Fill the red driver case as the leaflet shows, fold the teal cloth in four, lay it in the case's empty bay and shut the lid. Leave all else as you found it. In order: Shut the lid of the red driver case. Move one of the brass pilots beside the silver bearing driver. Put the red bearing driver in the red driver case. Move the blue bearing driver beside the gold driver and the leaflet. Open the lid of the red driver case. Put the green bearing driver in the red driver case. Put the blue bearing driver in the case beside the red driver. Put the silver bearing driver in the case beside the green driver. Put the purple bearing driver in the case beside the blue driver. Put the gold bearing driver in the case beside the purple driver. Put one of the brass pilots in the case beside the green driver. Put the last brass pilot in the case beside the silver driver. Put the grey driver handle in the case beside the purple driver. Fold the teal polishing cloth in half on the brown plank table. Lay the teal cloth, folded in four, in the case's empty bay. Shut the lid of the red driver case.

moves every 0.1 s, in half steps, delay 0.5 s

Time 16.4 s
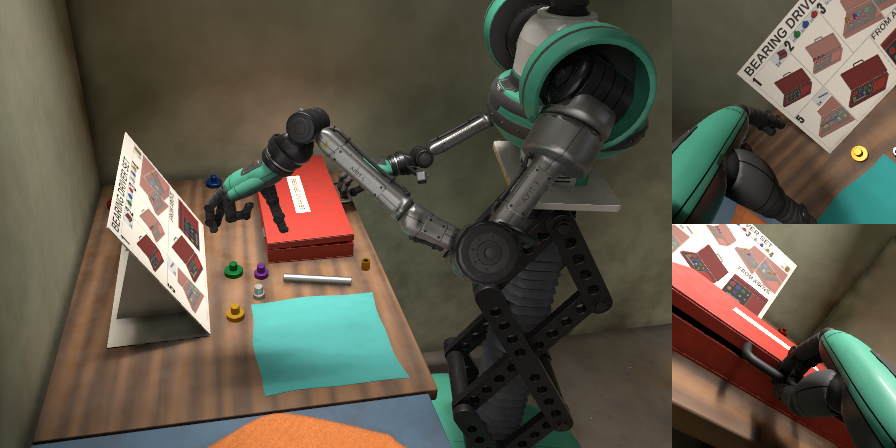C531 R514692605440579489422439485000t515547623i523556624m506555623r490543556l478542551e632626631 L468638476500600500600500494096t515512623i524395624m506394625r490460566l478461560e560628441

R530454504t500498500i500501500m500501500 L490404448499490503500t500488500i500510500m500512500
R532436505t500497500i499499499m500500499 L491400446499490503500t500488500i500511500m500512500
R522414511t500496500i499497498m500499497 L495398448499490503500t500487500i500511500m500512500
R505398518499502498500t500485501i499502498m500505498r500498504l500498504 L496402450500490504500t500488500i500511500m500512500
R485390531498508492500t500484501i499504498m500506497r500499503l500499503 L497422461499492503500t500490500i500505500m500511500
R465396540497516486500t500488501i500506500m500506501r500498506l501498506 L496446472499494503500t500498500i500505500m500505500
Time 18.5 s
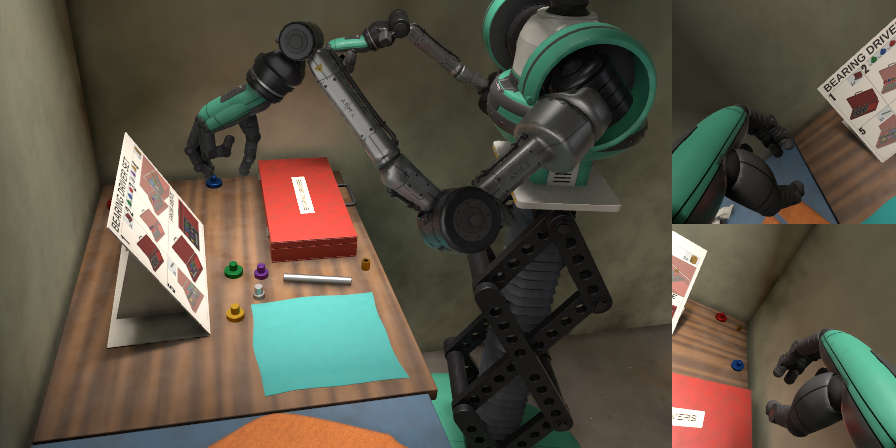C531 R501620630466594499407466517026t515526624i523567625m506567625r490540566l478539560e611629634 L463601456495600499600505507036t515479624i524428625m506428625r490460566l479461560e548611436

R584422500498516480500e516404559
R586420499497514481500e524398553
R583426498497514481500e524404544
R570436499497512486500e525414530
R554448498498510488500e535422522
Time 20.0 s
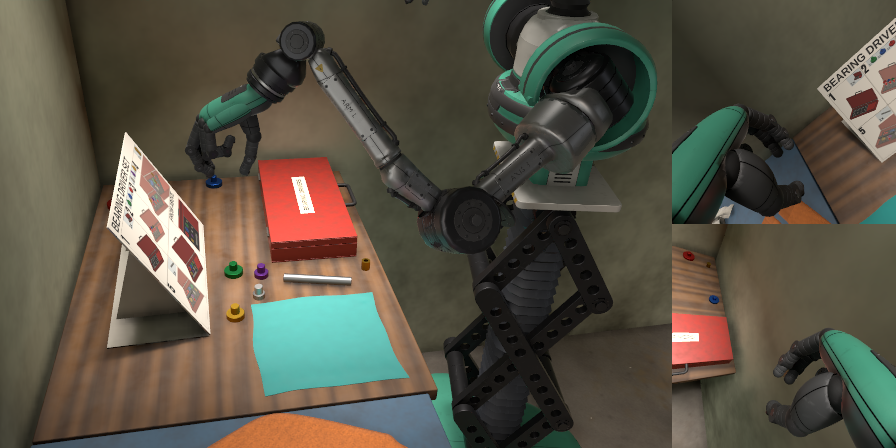C531 R553571632499600500413499550026t515526624i523567625m506567625r490540566l479539560e622583655 L463601456495600499600505507036t515479624i524428625m506428625r490460566l479461560e548611436

R500502500
R500504500
hold
hold
hold
R500502500 L500502500
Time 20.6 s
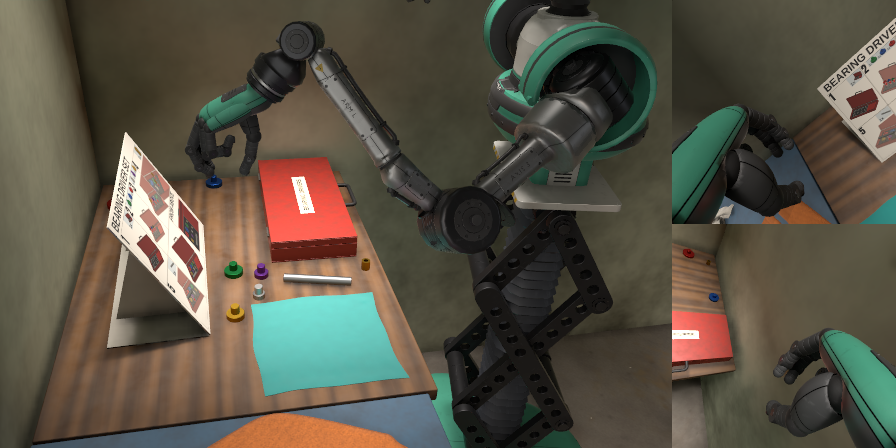C531 R553570632500600500414500550026t515526624i523567625m506567625r490540566l479539560e623582655 L463601456495600499600505507036t515479624i524428625m506428625r490460566l479461560e548611436

R500510500e497512499 L500512500e498512501
R500524500e496526500 L498526501e496526502
R500540500e496540500 L498542501e494542501
R498548501e499548498 L498548501e494550501
R498558501e505554497 L500558500499500498500e497556499
R498554501e505552497 L500556500e497556499
R500548500e499548498 L500550500e496552500
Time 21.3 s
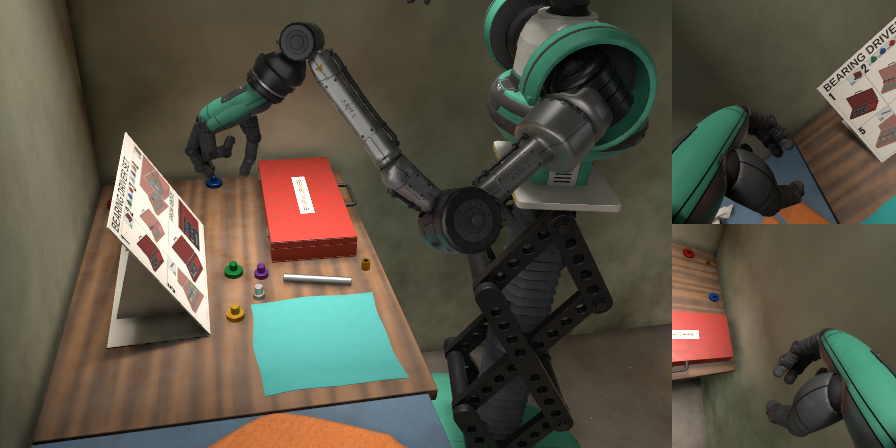C531 R553572632500600500414500550026t515526624i523567625m506567625r490540566l479539560e623584655 L463602456495600499600505507036t515479624i524428625m506428625r490460566l479461560e548613436

R500544500e497544499 L500544500e494550501
R500540500e496542500 L500540500e493546499
R500542500499500498500e497542499 L500542500e493548499
R499542498e497542499 L499542498e493548499
R500546500e501544497 L500544500e493550499
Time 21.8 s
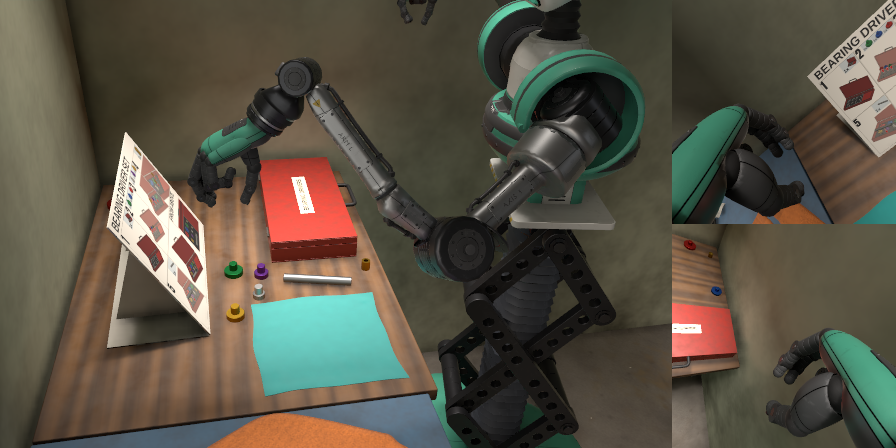C531 R553585632500600500414500550026t515526624i523567625m506567625r490540566l479539560e624597654 L463616456496600499600504507036t515479624i524428625m506428625r490460566l479461560e547627436

R500544500e499546498 L500544500e492550498
R500544500e498548496 L500544500e492552498
R500544500e496546497 L500544500e492552498
R500544500e498548496 L500544500e492550498
R500540500e498544496 L502540499e490548499
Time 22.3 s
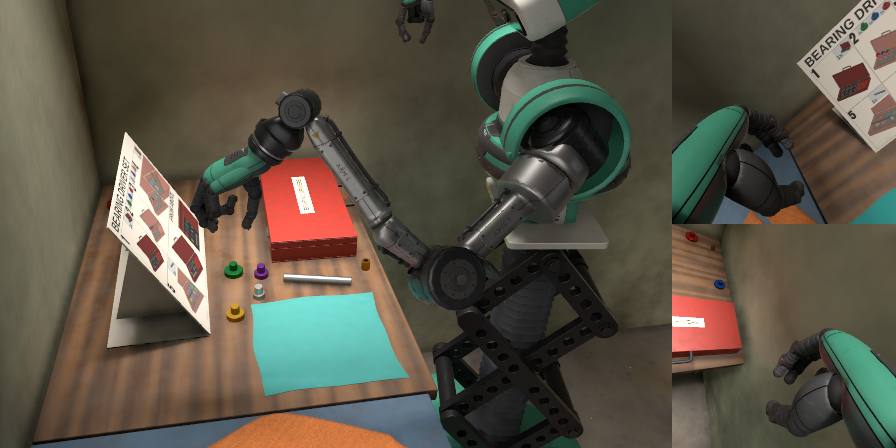C531 R553596632501600500414501550026t515526624i523567625m506567625r490540566l479539560e624608654 L463627456496600499600504507036t515479624i524428625m506428625r490460566l479461560e546639436

R502538499e498544496 L502534499e489546497
R503532501e491540500 L502528499e485544497
R503520501e491530500 L502516499e486532499
R503506501501500502500e494514501 L500504500501500502500e493514499
Re502502499
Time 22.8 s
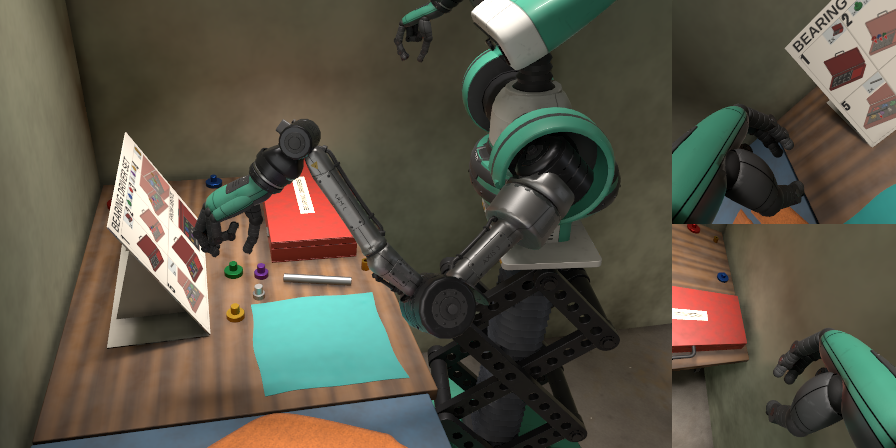C531 R553608632501600500414501550026t515526624i523567625m506567625r490540566l479539560e623620653 L463639456496600499600504507036t515479624i524428625m506428625r490460566l479461560e544652435

L503500501
R502502499
hold
hold
B501500497
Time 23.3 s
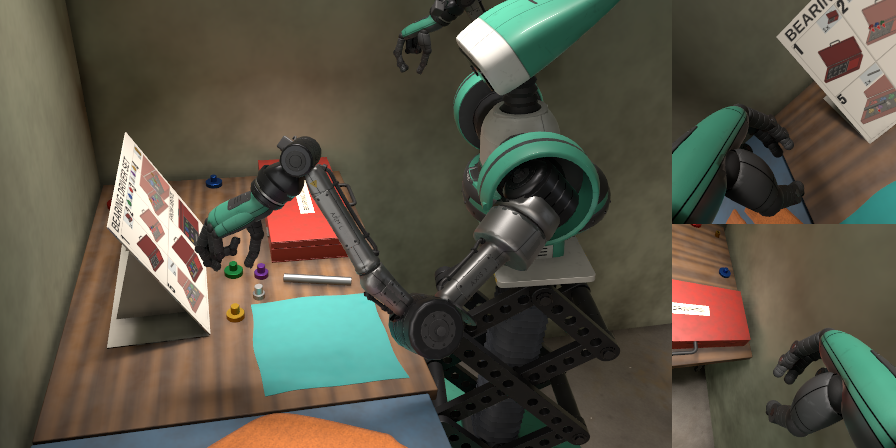C531 R553613632500600500414500550026t515526624i523567625m506567625r490540566l479539560e622626653 L463643456495600499600505507036t515479624i524428625m506428625r490460566l479461560e541658435

B503499489
B507498479
B510496468
B513495458
B515494449
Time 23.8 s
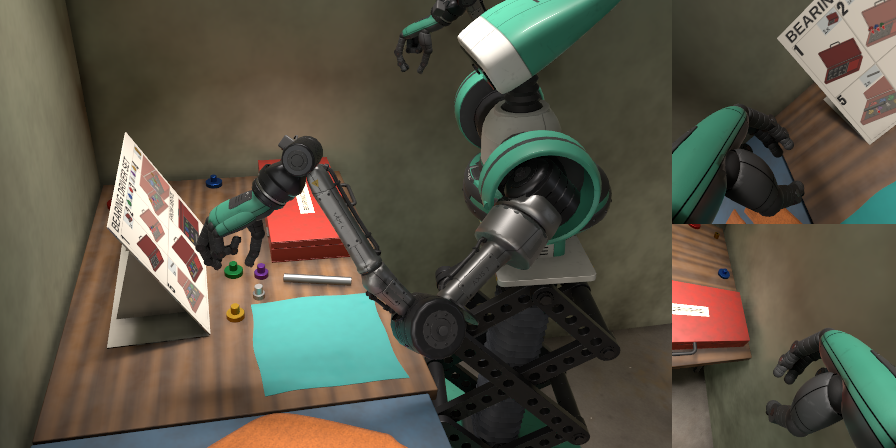C531 R553613632500600500414500550026t515526624i523567625m506567625r490540566l479539560e622626653 L463643456495600499600505507036t515479624i524428625m506428625r490460566l479461560e542658435

B518493441
B520492433
B522491425
B524490420
B525489416
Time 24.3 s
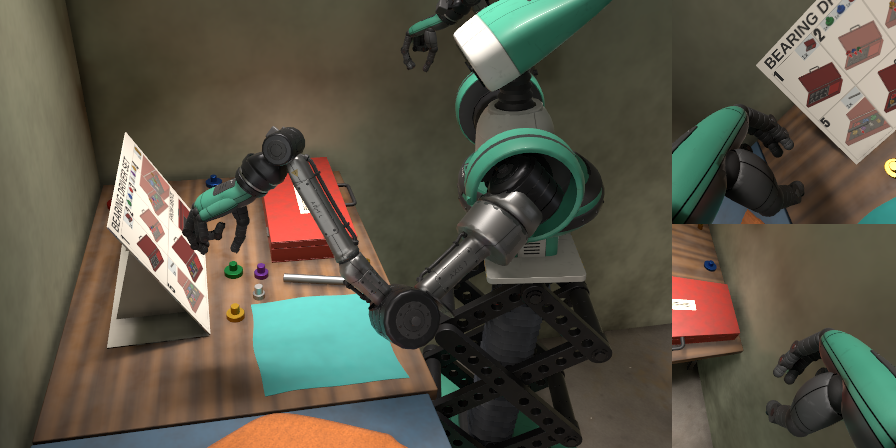C531 R560613639500600500419500559026t515526624i523567625m506567625r490540566l479539560e632626653 L452643473495600500600505497036t515479624i524428625m506428625r490460566l479461560e526658446

B526489414
B526489412
B526489412
B525489413
B525489415
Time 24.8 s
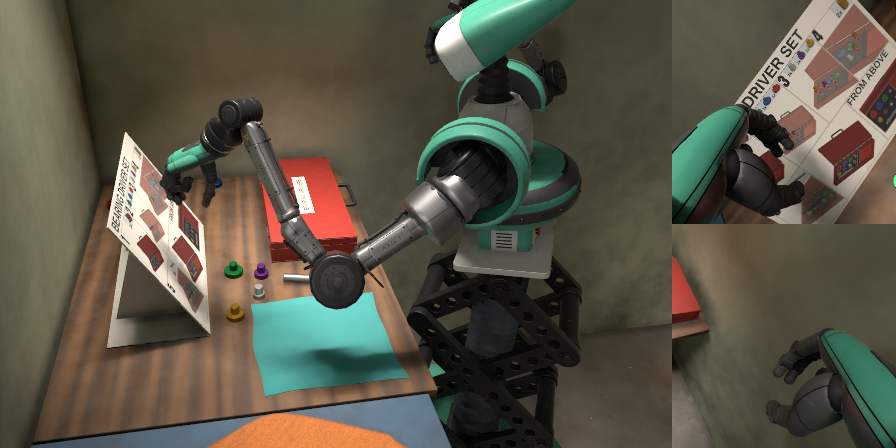C531 R578613652500600500436500577026t515526624i523567625m506567625r490540566l479539560e652626648 L433643518495600501596505472036t515479624i524428625m506428625r490460566l479461560e497658475

B524490419
B523491425
B521492432
B519492439
B516493447
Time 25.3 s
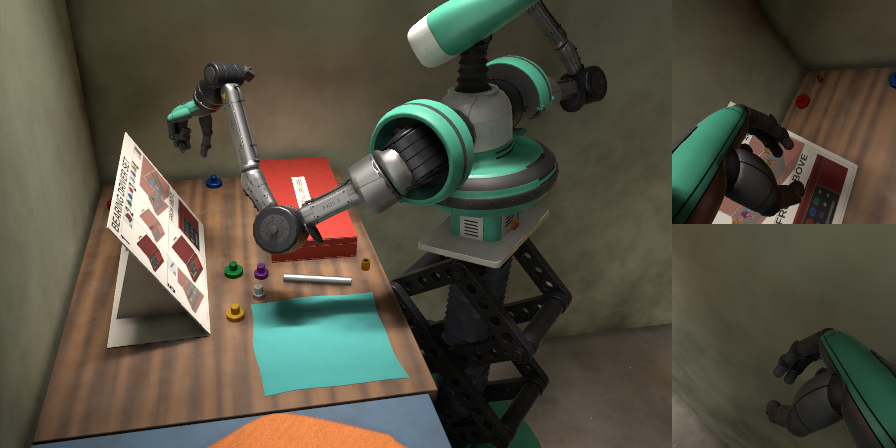C531 R605613663500600500462500592026t515526624i523567625m506567625r490540566l479539560e674626636 L426643578496600502583505445036t515479624i524428625m506428625r490460566l479461560e474658518

B513495456
B510497466
B507498477
B504498488
hold
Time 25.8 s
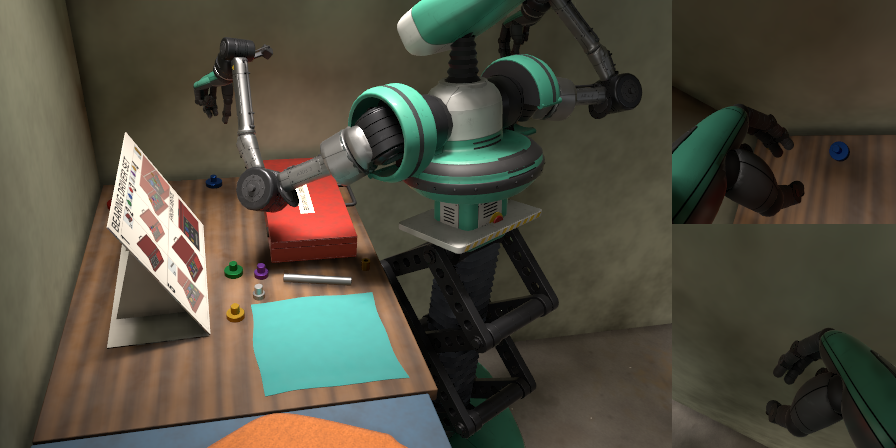C531 R627613665500600500485500599026t515526624i523567625m506567625r490540566l479539560e688626624 L434643626496600503568505427036t515479624i524428625m506428625r490460566l479461560e466658554

hold
hold
L499500498
hold
hold
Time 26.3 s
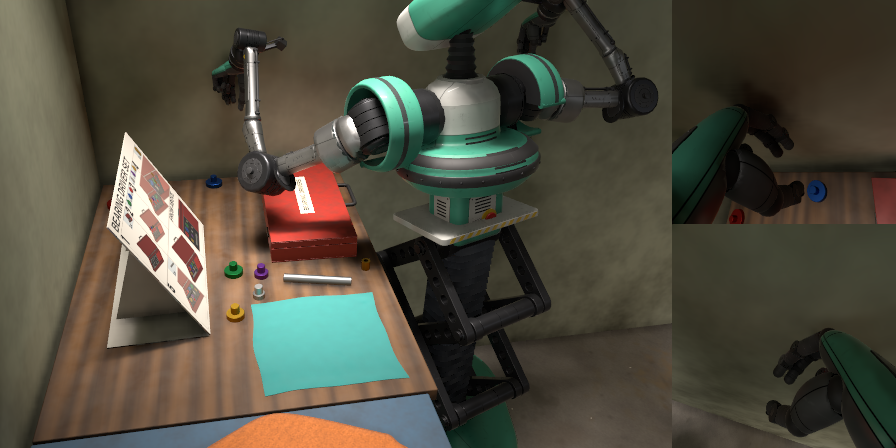C531 R636613665500600500494500600026t515526624i523567625m506567625r490540566l479539560e692626619 L439643643497600504561505421036t515479624i524428625m506428625r490460566l479461560e465658565

hold
hold
Le487488484
Le470468462
Le461452444
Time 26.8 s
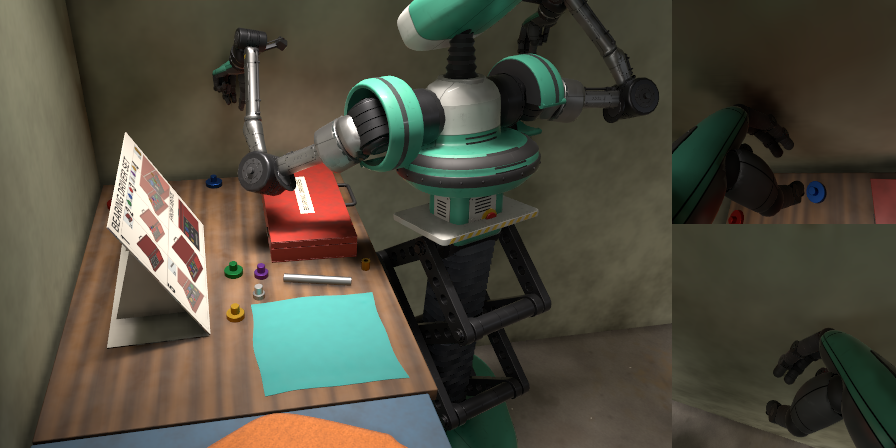C531 R636613664500600500494500600026t515526624i523567625m506567625r490540566l479539560e691626619 L440643643497600504561505421036t515479624i524428625m506428625r490460566l479461560e465658565

L499498498e461442441
Le464438442
Le469436446
Le474436453
Le481436460
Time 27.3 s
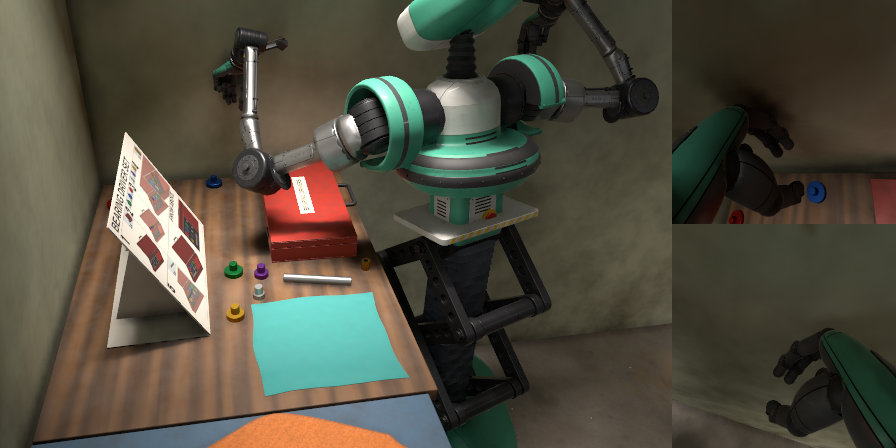C531 R636613665500600500494500600026t515526624i523567625m506567625r490540566l479539560e691626619 L440643643496600503561505421036t515479624i524428625m506428625r490460566l479461560e461653559

Le486440462
Le489442467
L499498498e492446473
Le495452478
Le498456483
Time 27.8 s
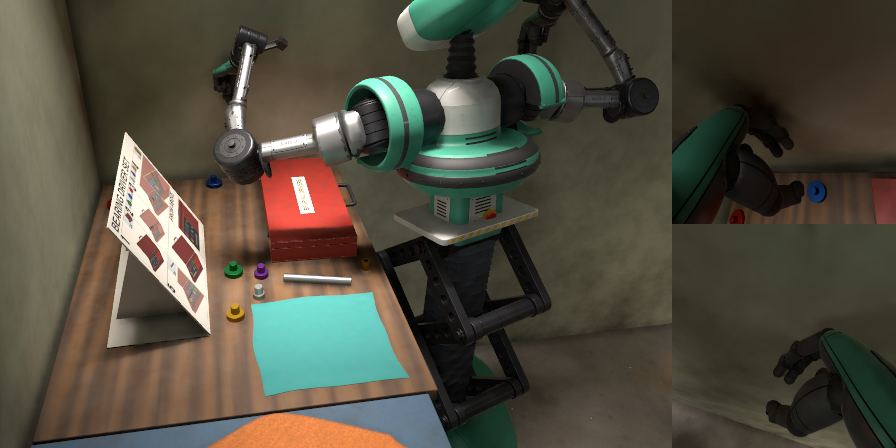C531 R636613664500600500494500600026t515526624i523567625m506567625r490540566l479539560e691626619 L440643643496600503561505421036t515479624i524428625m506428625r490460566l479461560e454637547

Le499460482
Le500462484
Le501464488
Le501468490
hold
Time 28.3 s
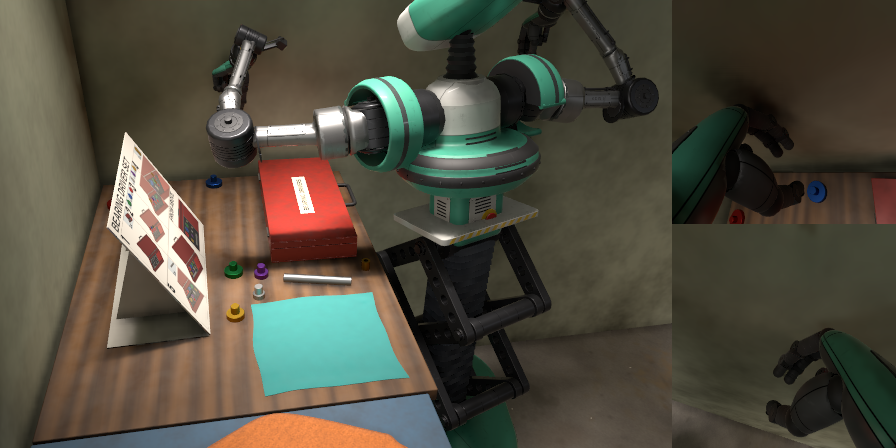C531 R636613664500600500494500600026t515526624i523567625m506567625r490540566l479539560e691626619 L440643643496600503561505421036t515479624i524428625m506428625r490460566l479461560e452624540

hold
hold
L500500500
hold
hold
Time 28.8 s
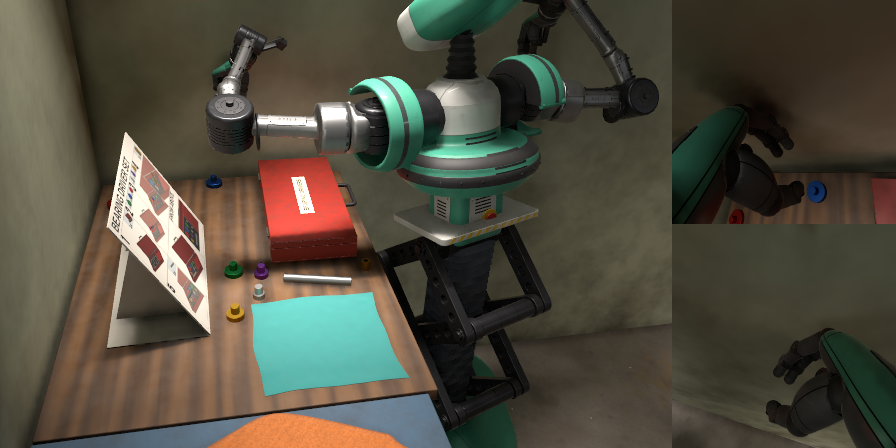C531 R636613665500600500494500600026t515526624i523567625m506567625r490540566l479539560e692626619 L440643643496600503561505421036t515479624i524428625m506428625r490460566l479461560e452616538

L488506495503498501500
L475514488503494501500
L452528478501490502500
L432540471502486504500
L419548464504484503500
L416550462505482504500
L413550461505482504500
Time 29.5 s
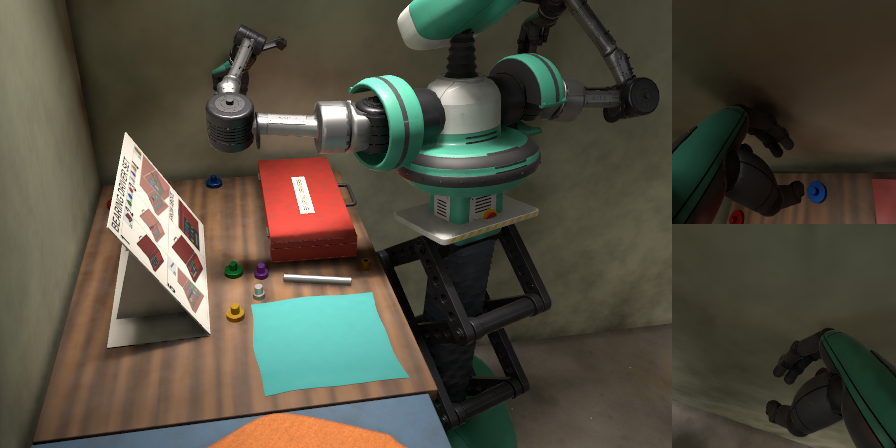C531 R636613665500600500494500600026t515526624i523567625m506567625r490540566l479539560e692626619 L438644642496600504561506421036t515479624i524428625m506428625r490460566l479461560e452617536

L414550463503482505500
L413550461503482505500
L414550463505482504500
L413552461505482504500
L414550463505482504500
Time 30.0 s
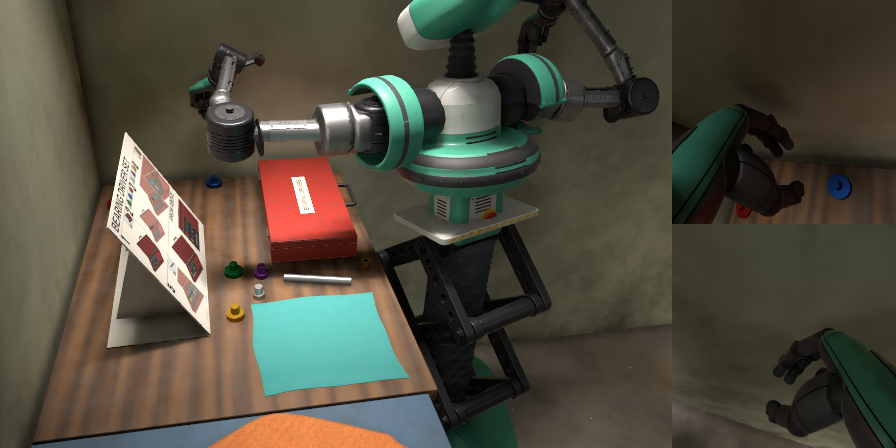C531 R636613664500600500494500600026t515526624i523567625m506567625r490540566l479539560e692626619 L423653635494600506570508429036t515479624i524428625m506428625r490460566l479461560e453619530

L416548463503484505500
L420546466503484505500
L435540472503486505500e498502508
L452528478505490504500
L474512489502494504500
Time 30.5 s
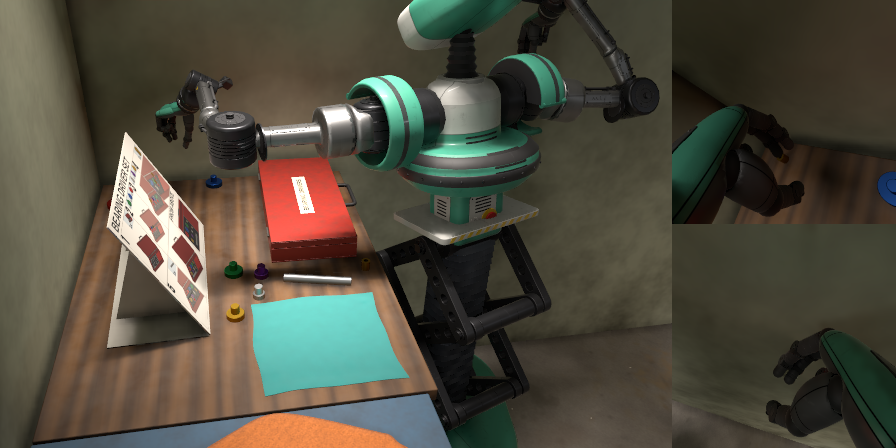C531 R636613664500600500494500600026t515526624i523567625m506567625r490540566l479539560e692626619 L398667625489599507580513442036t515479624i524428625m506428625r490460566l479461560e454622527

hold
hold
L500500500500500500500
L500500500
hold
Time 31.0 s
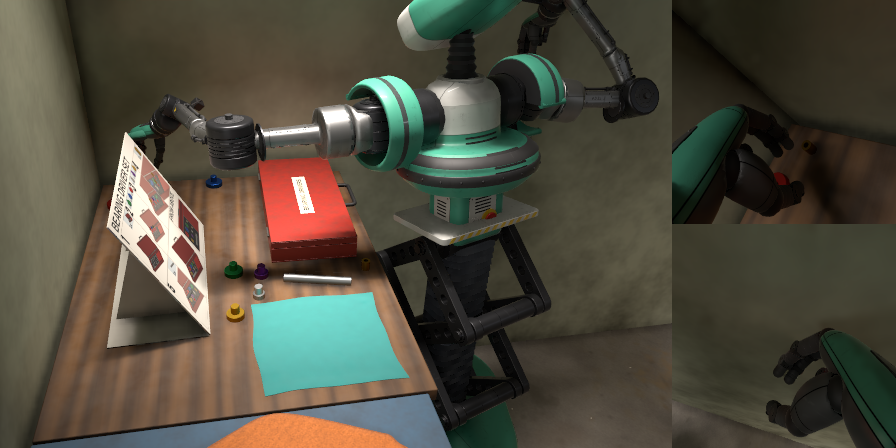C531 R636613664500600500494500600026t515526624i523567625m506567625r490540566l479539560e691626619 L382677618485599509586517451036t515479624i524428625m506428625r490460566l479461560e454623528

hold
hold
L501498502
hold
hold
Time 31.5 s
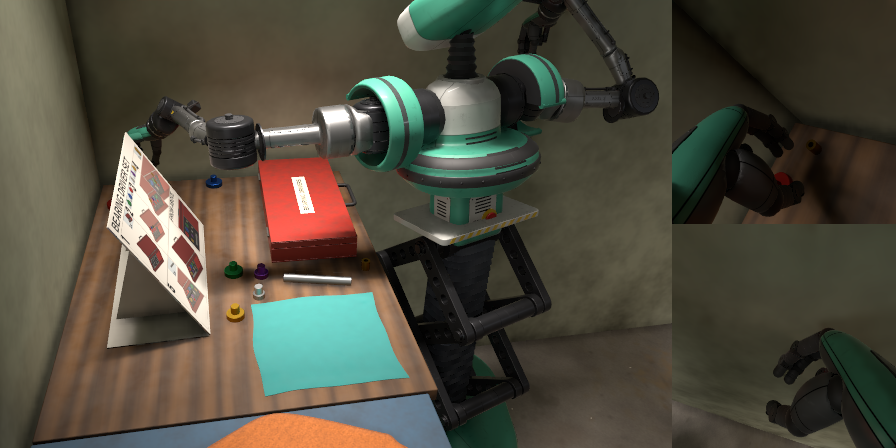C531 R636613664500600500494500600026t515526624i523567625m506567625r490540566l479539560e691626619 L381677617485599508586517452036t515479624i524428625m506428625r490460566l479461560e454623529

hold
L487510509
L470524521
L452542533
L441550539
L445548537
L458536527
L476518515
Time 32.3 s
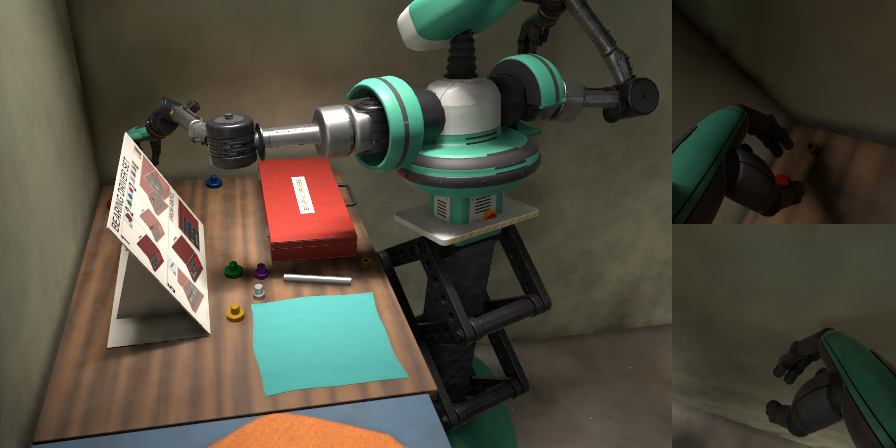C531 R636613664500600500494500600026t515526624i523567625m506567625r490540566l479539560e691626619 L379679619485599508586517452036t515479624i524428625m506428625r490460566l479461560e453624532

hold
hold
hold
hold
hold
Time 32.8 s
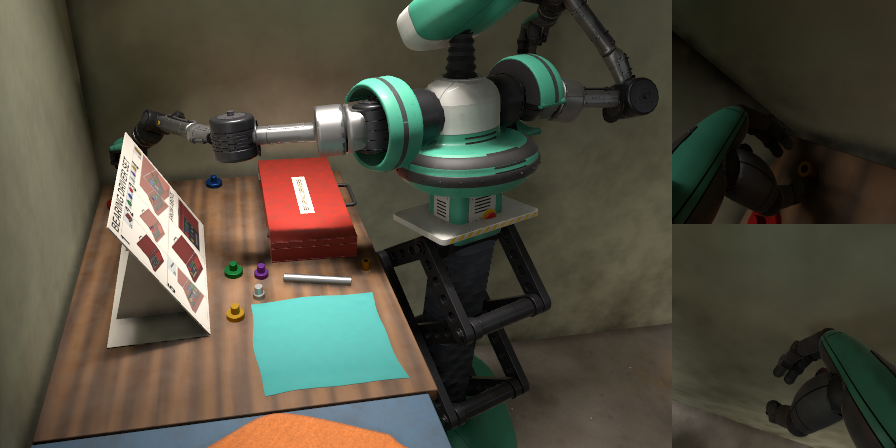C531 R636613665500600500494500600026t515526624i523567625m506567625r490540566l479539560e691626619 L368689627486599508586517452036t515479624i524428625m506428625r490460566l479461560e452629549

L500500500
L498502501
hold
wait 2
L505508502
L510518501
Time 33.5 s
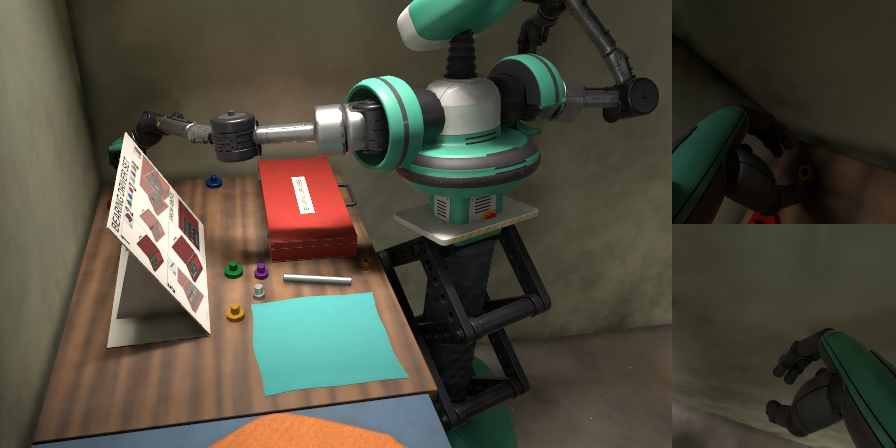C531 R636613664500600500494500600026t515526624i523567625m506567625r490540566l479539560e691626619 L367689627485598508586517452036t515479624i524428625m506428625r490460566l479461560e452629550

L508528502
L500532504t500497500i500503500m500503500
L497532504t500491500i500509500m500508500
L497528504t500488500i500512500m500512500
L498516501t500489500i500512500m500511500
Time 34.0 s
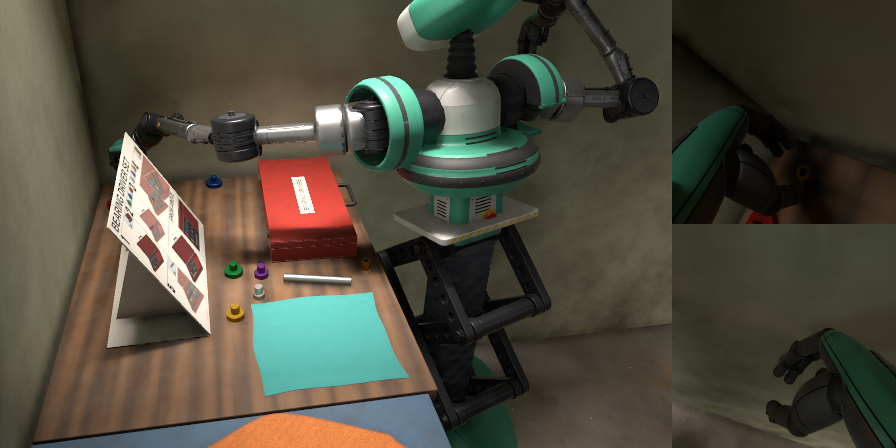C531 R636613664500600500494500600026t515526624i523567625m506567625r490540566l479539560e691626619 L368691627485599508586517452036t515479624i524428625m506428625r490460566l479461560e452630550

Lt500496500i500506500m500505500
Lt500499499i500502499m500502499
Lt500491497i499504498m500506497r500500498l500500498
Lt501483494i498507497m500509496r500500497
Lt502481493i498507497m500509495r500500497l501500497
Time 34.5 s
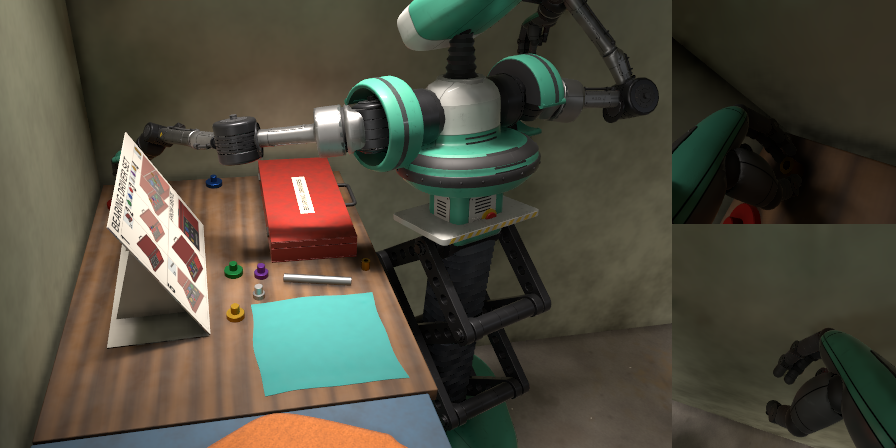C531 R636613664500600500494500600026t515526624i523567625m506567625r490540566l479539560e691626619 L368698628485599508586517452014t515468625i524440626m506439626r490460566l479461560e453633553

Lt501488497i499504499m500506497r500500497
Lt500489497r500500497l501499497
Lr500500497
Li499505498r500500497l500500498
Lr500499497l500500498e502508499
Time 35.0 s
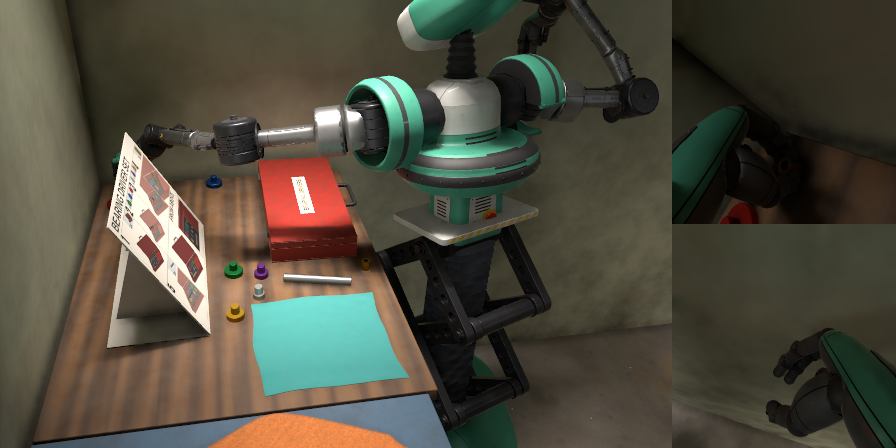C531 R636613664500600500494500600026t515526624i523567625m506567625r490540566l479539560e691626619 L368698628485599508586517452011t516467624i523442625m506440625r490460564l479461558e453633553

Le504518498
L500500500r500499498l500499498e505526497
Le505528497
Le506528499
Li500504499r499499499l500499499e507526501
